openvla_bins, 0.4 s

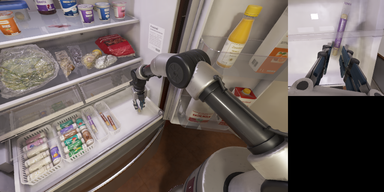R -34 68 861, -4 70 71, 93 -23 28, 27. Camera 706, 4 -70 -71

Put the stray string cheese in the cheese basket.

128 139 138 128 128 128 58
